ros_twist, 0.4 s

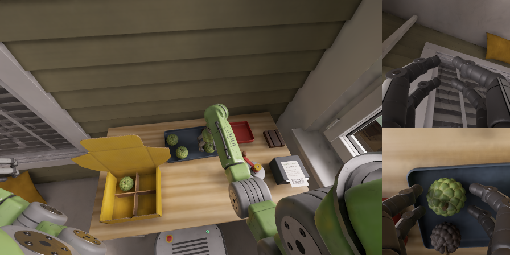R 491 -167 46, 0 0 -100, 3 100 0, 66, tips 19 -41 146, 18 41 146, -18 41 146, -18 -41 146. L 412 620 207, 27 9 -96, -30 96 0, 16, tips 18 15 146, 18 -16 146, -18 -16 147, -18 16 147. Base. Camera 104 -9 802, 56 -9 -82, -15 -99 0

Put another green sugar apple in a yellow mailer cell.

right_twist: {linear: {x: 0.000, y: 0.000, z: 0.000}, angular: {x: 0.00, y: 0.00, z: 0.00}}
right_gripper: {position: 0.053}
right_thumb: {thumb_x: 0.000, thumb_y: 0.018, thumb_z: 0.000}
right_index: {index_x: 0.000, index_y: -0.016, index_z: 0.000}
right_middle: {middle_x: 0.000, middle_y: -0.018, middle_z: 0.000}
right_ring: {ring_x: 0.000, ring_y: 0.018, ring_z: 0.000}
left_twist: {linear: {x: 0.000, y: 0.000, z: 0.000}, angular: {x: 0.00, y: 0.00, z: 0.00}}
left_gripper: {position: 0.016}
left_thumb: {thumb_x: 0.000, thumb_y: 0.000, thumb_z: 0.000}
left_index: {index_x: 0.000, index_y: 0.000, index_z: 0.000}
left_middle: {middle_x: 0.000, middle_y: 0.000, middle_z: 0.000}
left_ring: {ring_x: 0.000, ring_y: 0.000, ring_z: 0.000}
cmd_vel: {linear: {x: 0.000, y: 0.000}, angular: {z: 0.000}}
